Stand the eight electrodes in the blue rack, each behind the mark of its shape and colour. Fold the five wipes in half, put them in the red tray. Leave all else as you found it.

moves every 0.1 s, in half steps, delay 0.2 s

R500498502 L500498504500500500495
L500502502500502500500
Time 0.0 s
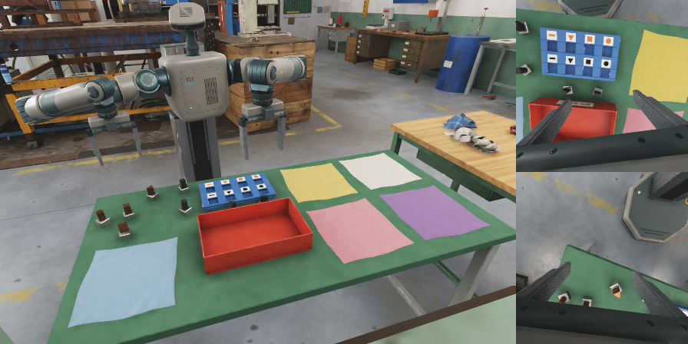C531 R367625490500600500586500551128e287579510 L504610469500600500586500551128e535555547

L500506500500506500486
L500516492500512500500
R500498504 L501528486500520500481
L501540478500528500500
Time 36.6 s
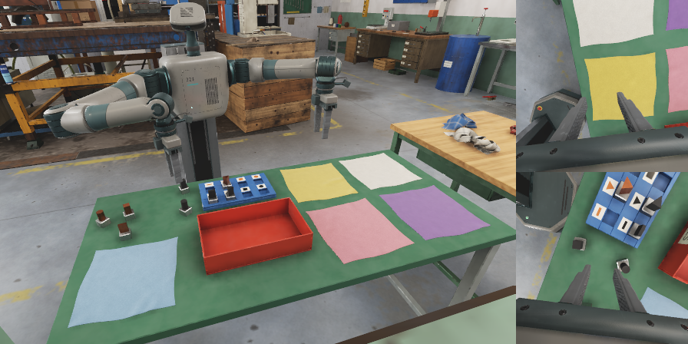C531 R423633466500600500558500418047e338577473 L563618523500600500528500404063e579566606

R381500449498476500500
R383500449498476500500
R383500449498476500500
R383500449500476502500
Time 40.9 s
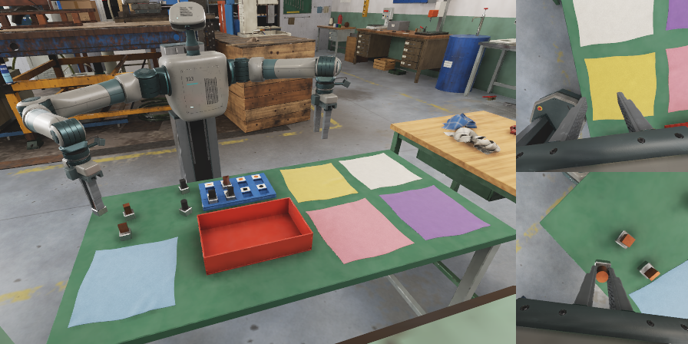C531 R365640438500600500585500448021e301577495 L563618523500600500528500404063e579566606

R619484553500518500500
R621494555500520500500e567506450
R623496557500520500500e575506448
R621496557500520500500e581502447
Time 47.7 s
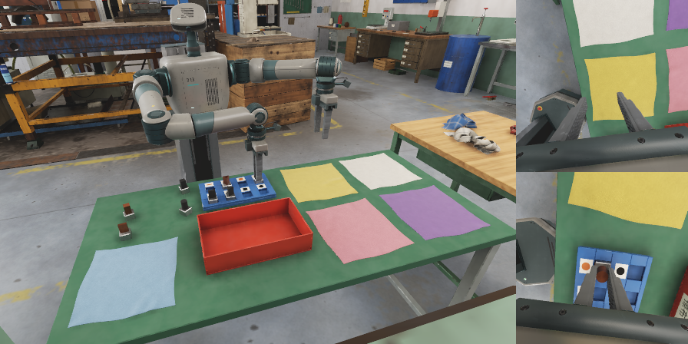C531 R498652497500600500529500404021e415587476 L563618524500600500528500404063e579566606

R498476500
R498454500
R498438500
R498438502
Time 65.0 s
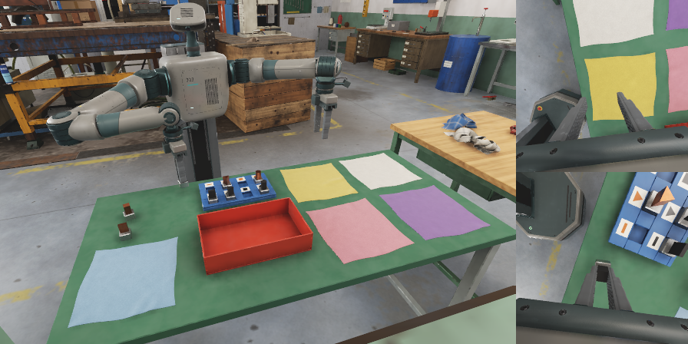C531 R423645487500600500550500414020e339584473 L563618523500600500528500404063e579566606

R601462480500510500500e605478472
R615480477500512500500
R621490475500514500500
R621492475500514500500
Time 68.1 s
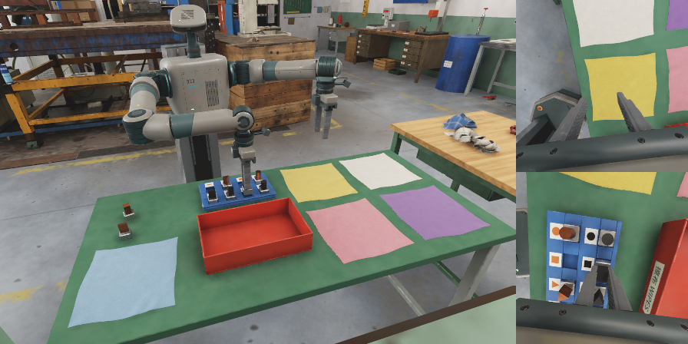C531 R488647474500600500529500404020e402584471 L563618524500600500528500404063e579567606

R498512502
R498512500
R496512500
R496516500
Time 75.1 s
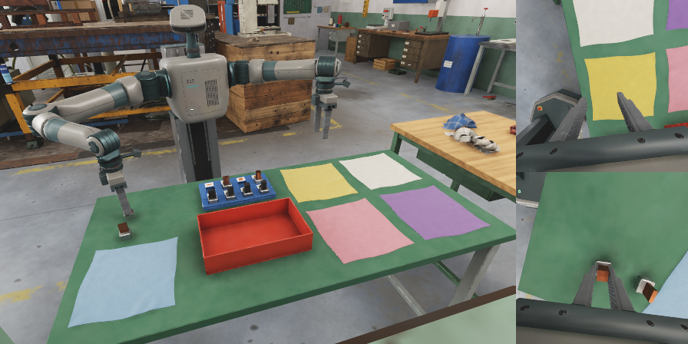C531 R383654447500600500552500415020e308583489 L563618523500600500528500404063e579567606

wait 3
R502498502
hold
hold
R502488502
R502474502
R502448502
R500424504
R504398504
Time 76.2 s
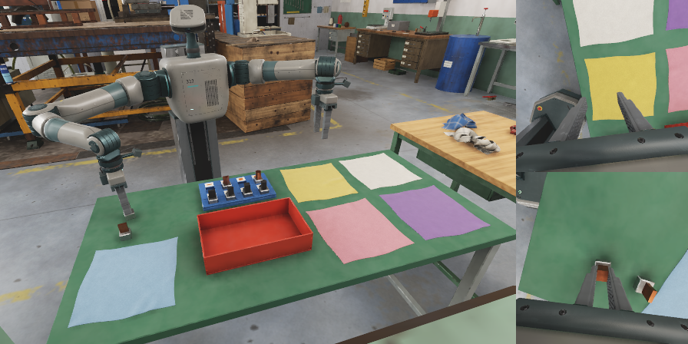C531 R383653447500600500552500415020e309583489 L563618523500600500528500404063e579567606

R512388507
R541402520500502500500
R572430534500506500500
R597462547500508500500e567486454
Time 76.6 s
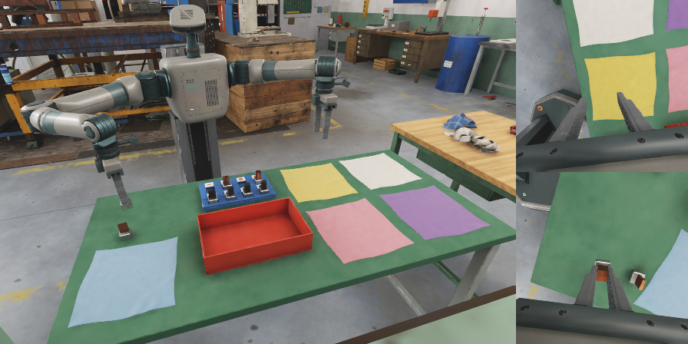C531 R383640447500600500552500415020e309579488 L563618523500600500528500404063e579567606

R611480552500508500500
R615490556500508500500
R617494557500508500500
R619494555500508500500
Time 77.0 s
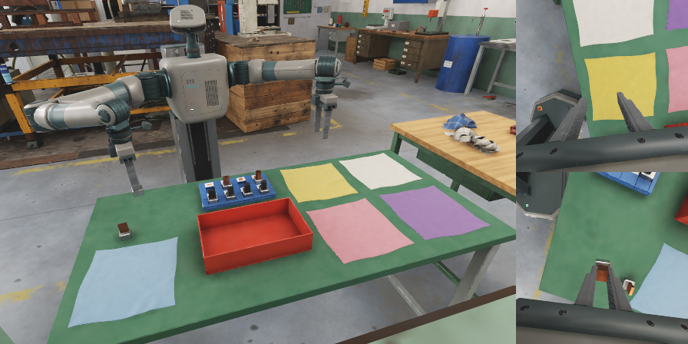C531 R398632454500600500549500413020e320577481 L563618523500600500528500404063e579568606

R619494555500508500500
R619494555500508498500
R617494555500510498500
R617496555500510498500
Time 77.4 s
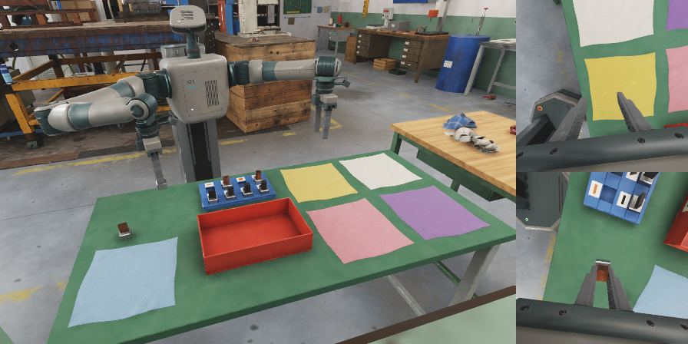C531 R415631461499600500545500411020e332577475 L563618523500600500528500404063e579567606

R617496555500510498500e619496471
R617496555500508500500e621494475
R617494555500508500500
R617496555500508500500
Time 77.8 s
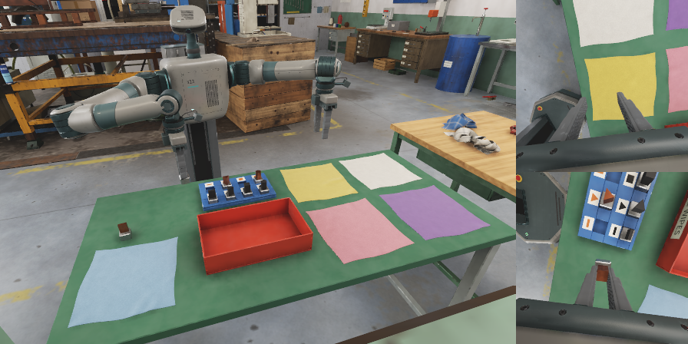C531 R436631471500600500540500408020e354577469 L563618523500600500528500404063e579567606

R617496555500508498500
R617496555500508498500
R615494556500508498500
R615494556500508498500
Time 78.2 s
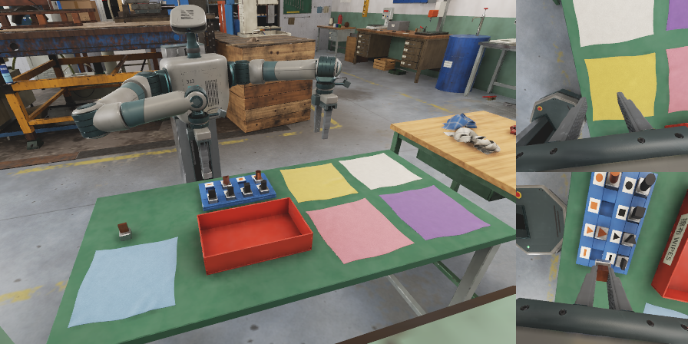C531 R455631479499600500536500407020e374576467 L563618523500600500528500404063e579567606

R613498554500508498500
R603514548500508498500
R586532541
R556552527500504500500
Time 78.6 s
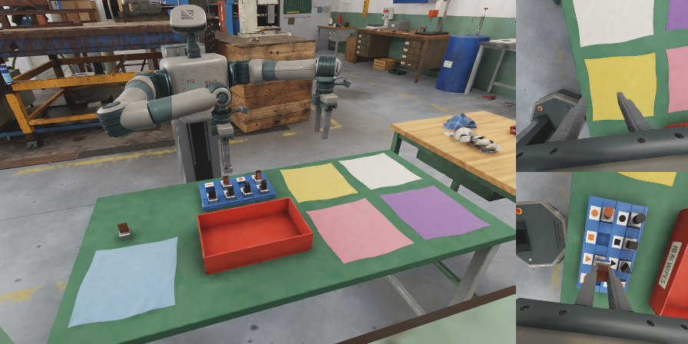C531 R471630487500600500532500405020e389576468 L563618523500600500528500404063e579567606

R529564514
R508564506
R500554502
R498540502
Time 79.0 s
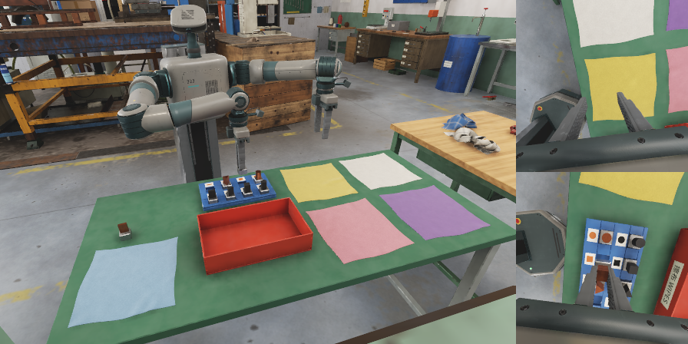C531 R482637492499600500529501404020e400580471 L563618524500600500528500404063e579567606

R498526502
hold
hold
hold
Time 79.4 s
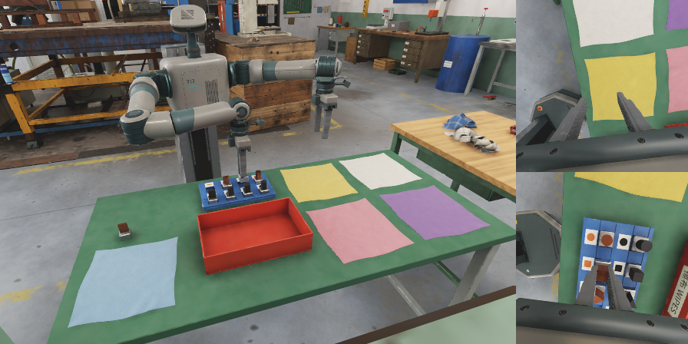C531 R483645492500600500529501404020e400584471 L563618523500600500528500404063e579567606

R496498500
hold
hold
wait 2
R496496500
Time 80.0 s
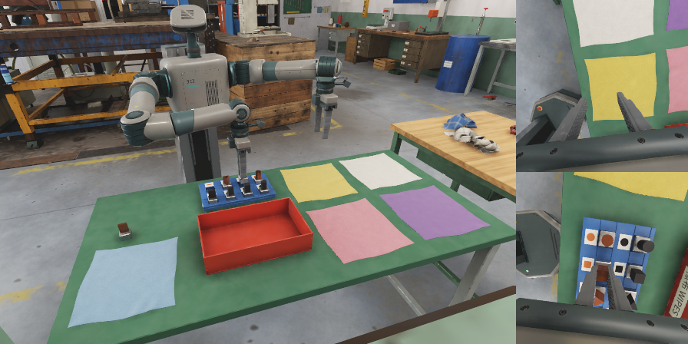C531 R482646492500600500529501404020e400585471 L563618524500600500528500404063e579567606

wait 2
R494498500498502498500
R492498500
R492502498500504500500
R492504500500502500500
R494508500
R496510500
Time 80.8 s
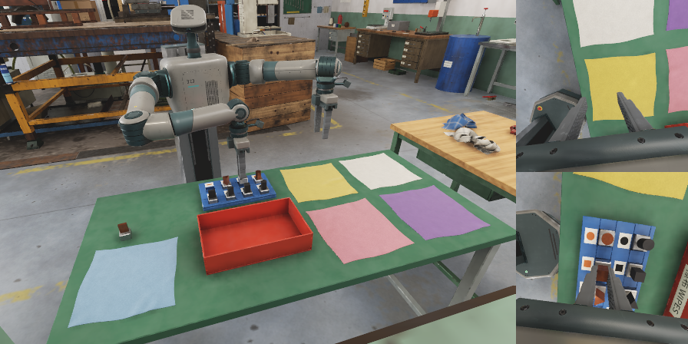C531 R482646492500600500528500404020e399585471 L563618524500600500528500404063e579567606

R498512500
R498512502
R498512502
R498512502
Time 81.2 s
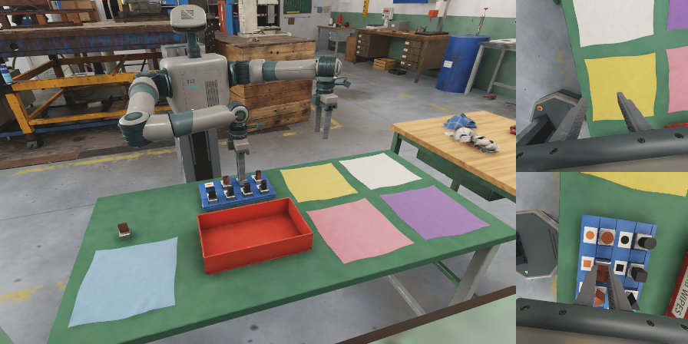C531 R481648492500600500528500404020e399586471 L563618524500600500528500404063e579567606

R498514502
R498514500
R496514500
R496512500
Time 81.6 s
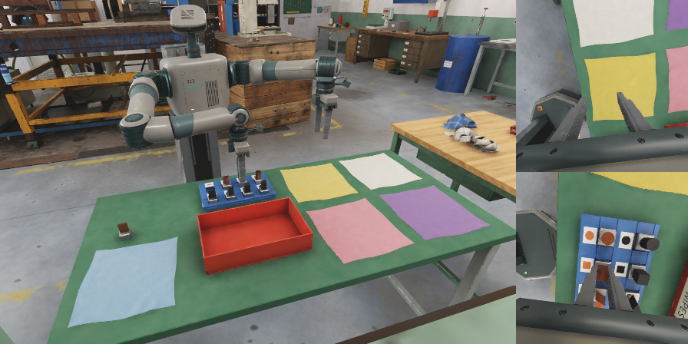C531 R481651492500600500528500404020e399588471 L563618524500600500528500404063e579567606

R498498500
hold
hold
hold
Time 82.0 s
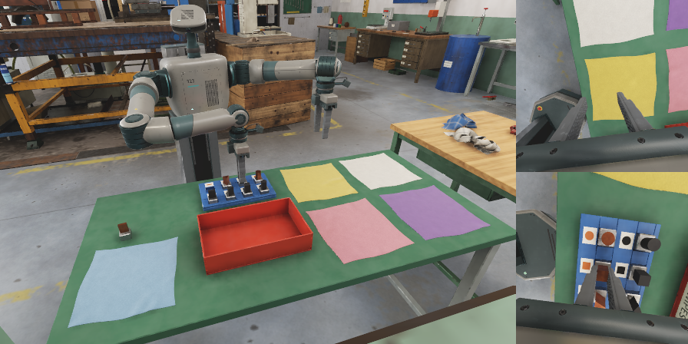C531 R481651492500600500528500404020e399588471 L563618524500600500528500404063e579567606

hold
hold
R496498500500500500524
hold
R496488500
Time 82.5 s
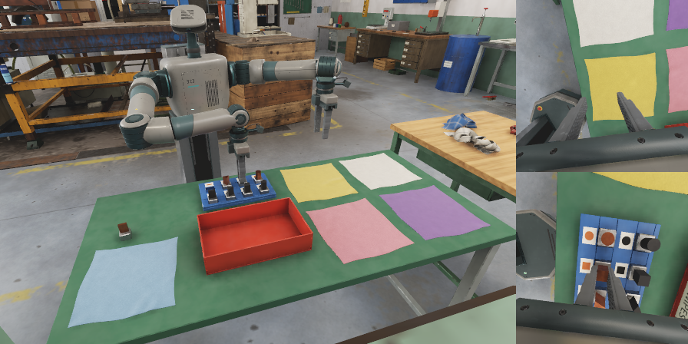C531 R482651492500600500528500404020e399588471 L563618524500600500528500404063e579567606

R496476502
R498456502
R498442502
R498440500
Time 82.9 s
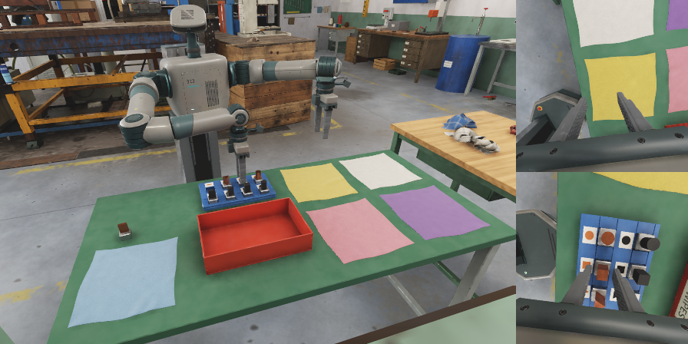C531 R481649492500600500528500404044e399586471 L563618524500600500528500404063e579567606

R498450500
R496470500
R498484502
hold
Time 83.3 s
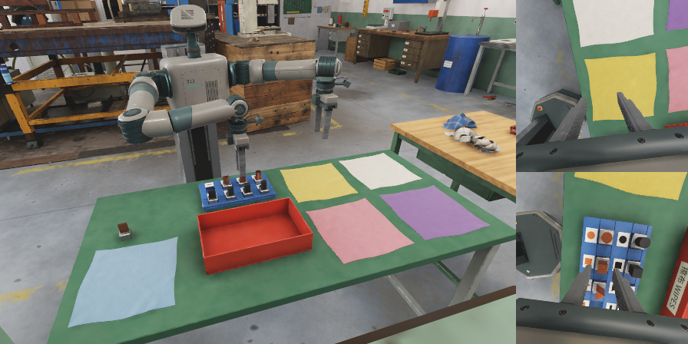C531 R481642492500600500528500404044e399582470 L563618524500600500528500404063e579567606

R498496500
hold
hold
R490496495
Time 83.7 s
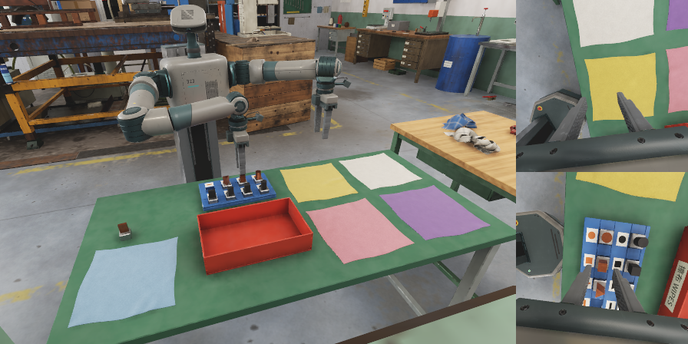C531 R481640492500600500528500404044e399581470 L563618524500600500528500404063e579567606

R479492487500500500497
R460486472500498500500
R442480459
R423474444
R408470435500498500497
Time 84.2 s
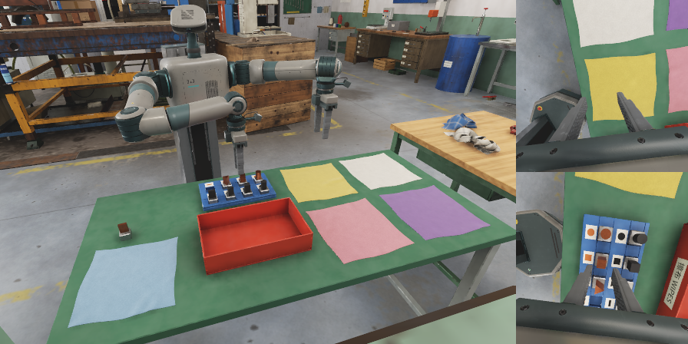C531 R479639490500600500528500404041e397581470 L563618524500600500528500404063e579567606

R400470430500496500500
R398474426
R395480424500496500500
R395486424
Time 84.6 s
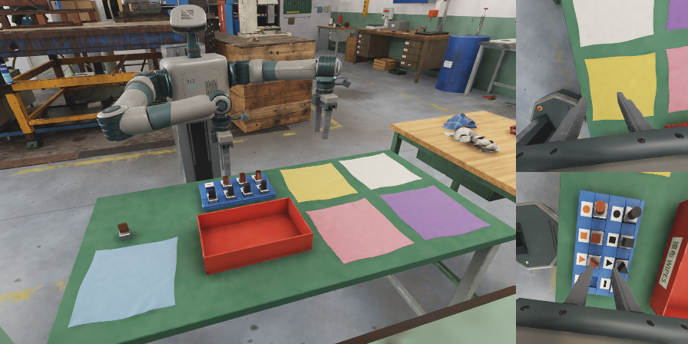C531 R467635480500600500529500404038e383579467 L563618524500600500528500404063e579567606

R393492424500496500500
R393498424
R393500424
R395500424500498502500
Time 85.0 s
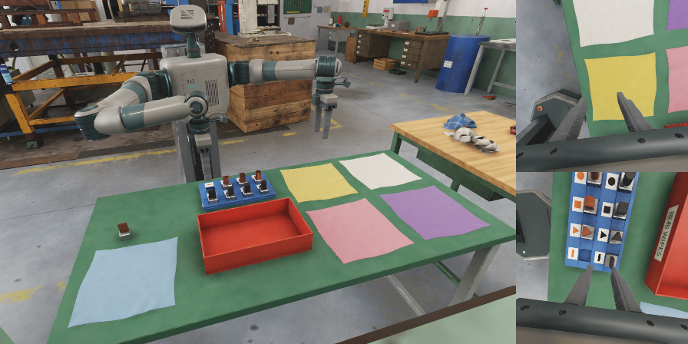C531 R451633468501600500531500405038e366578467 L563618523500600500528500404063e579567606

R395500424500496502500
R395500424e419492519
R393500424498496500500e423494520
R393500424
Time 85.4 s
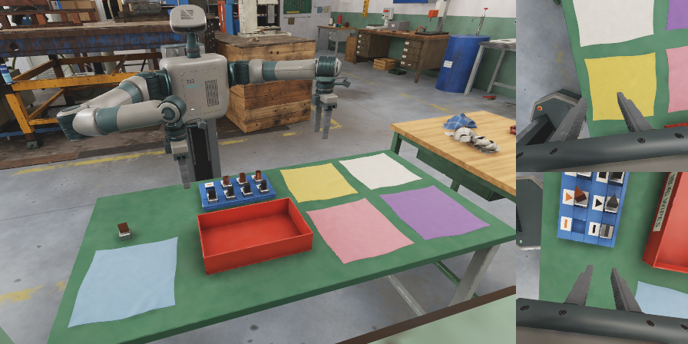C531 R434633456500600500533500405038e351578469 L563618523500600500528500404063e579567606

R395500424498496500500
R395500422
R395500422500496500500
R395500424
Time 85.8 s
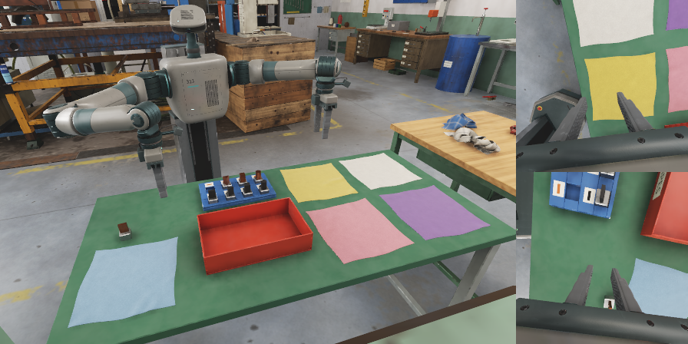C531 R418633443500600500535500406038e338578473 L563618523500600500528500404063e579567606

R396504426500496500500
R400512428
R418538441
R441562457498498502500
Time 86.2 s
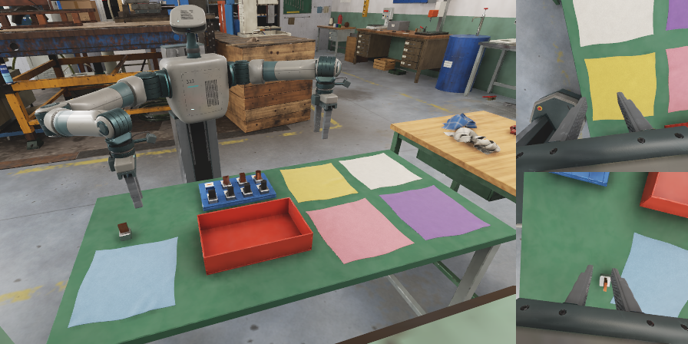C531 R402634431501600501536500407038e330578476 L563618523500600500528500404063e579567606

R467578478
R483580491
R494570498e504524500
R498558502e504518500
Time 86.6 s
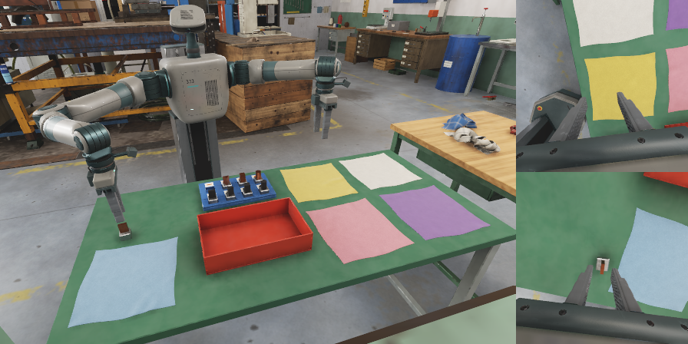C531 R391642422500600501538501407038e326581478 L563618523500600500528500404063e579567606

R500542502e504512500
R500528502
hold
hold
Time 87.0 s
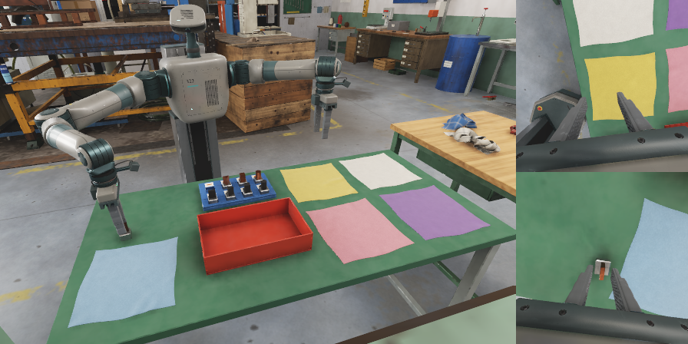C531 R390652422500600500538500407038e326584478 L563618523500600500528500404063e579567606

hold
R500498504500500500462
hold
hold
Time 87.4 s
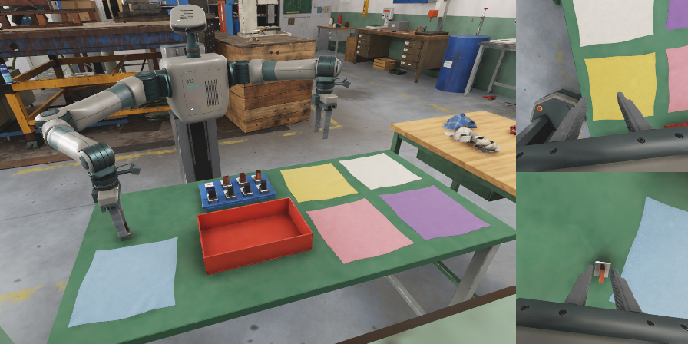C531 R390654422500600500538500407038e326584478 L563618523500600500528500404063e579567606

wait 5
R502498504
hold
hold
R502488504
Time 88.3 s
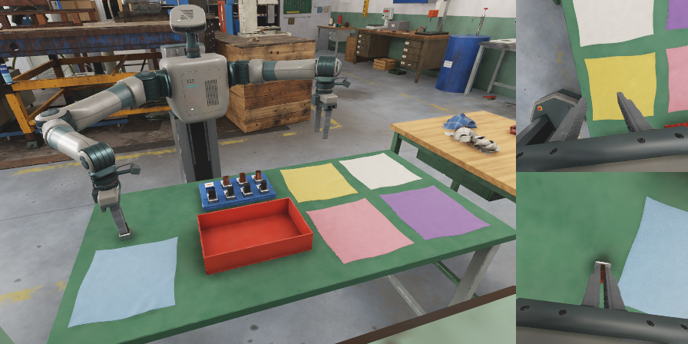C531 R390654422500600500538500407007e326584478 L563618523500600500528500404063e579567606

R500474502
R500446502
R500418502
R506394508
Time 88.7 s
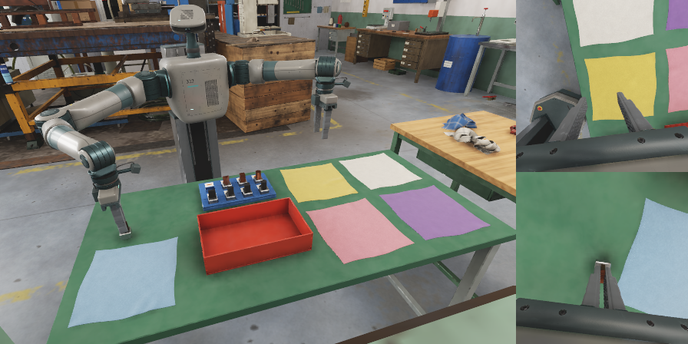C531 R390653422500600500538500407007e326584478 L563618523500600500528500404063e579567606

R515384517
R540406542500502500500
R564438566500504500500
R583468585500504500500
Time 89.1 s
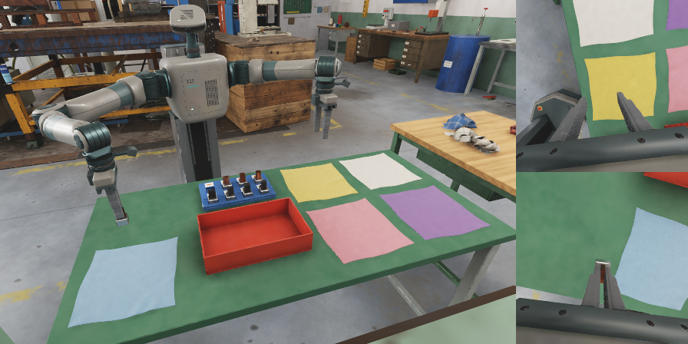C531 R392637423500600500538500407007e326579478 L563618523500600500528500404063e579567606

R592484595500504500500e533494484
R596492599502504500500
R598494599502504500500
R596494599
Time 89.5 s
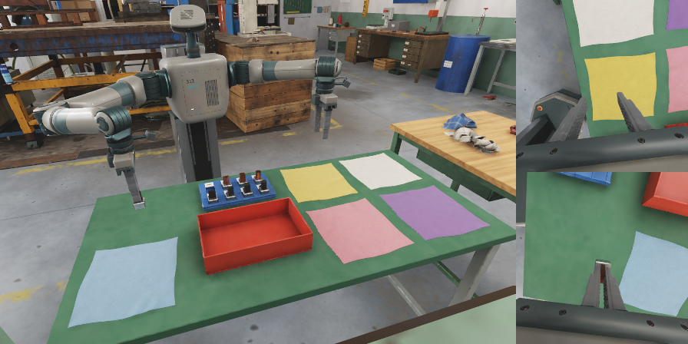C531 R404632436500600499536499407007e329577476 L563618523500600500528500404063e579567606

R596496599502504498500
R596496599500504498500
R596496599500504500500
R598494599500504500500
